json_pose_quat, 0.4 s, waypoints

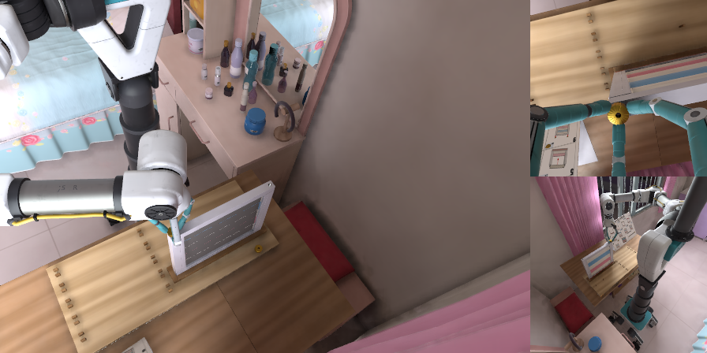R 463 -112 314, 0 0 -100, 68 73 0, 19, tips 0 -16 199, 13 9 200, -14 8 200. Base. Camera 804 -234 1109, -38 41 -83, 56 82 15
{"arm": {"position": [0.463, -0.112, 0.314], "rotation": [0.001, -0.367, -0.930, 0.000], "gripper": 0.019, "thumb": [0.000, -0.016, 0.199], "index": [0.013, 0.009, 0.200], "middle": [-0.014, 0.008, 0.200]}, "base": [0.000, 0.000, 0.000]}

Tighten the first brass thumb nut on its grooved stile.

{"arm": {"position": [0.463, -0.111, 0.313], "rotation": [0.001, -0.626, -0.780, 0.000], "gripper": 0.004, "thumb": [0.000, -0.009, 0.197], "index": [0.004, 0.001, 0.196], "middle": [-0.005, 0.003, 0.196]}}
